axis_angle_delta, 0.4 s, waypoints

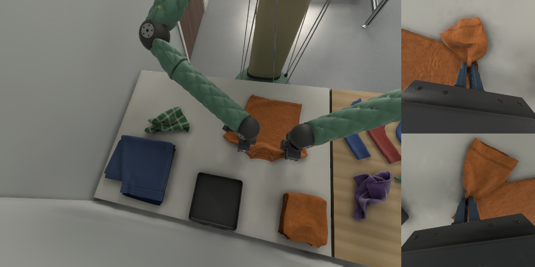R 761 -106 15, 1 0 -100, -100 0 -1, 5. L 760 84 15, 1 0 -100, 100 0 1, 8. Base. Camera 1038 -136 881, -32 -19 -93, -21 97 -13

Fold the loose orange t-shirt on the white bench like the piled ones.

right position: 0.4 0.0 -0.1; rotation: -0.76 0.06 0.65 0.1; gripper: 1.7
left position: 0.5 0.1 -0.2; rotation: -0.03 0.93 0.35 0.1; gripper: 1.7
base: 0.0 0.0 0.0
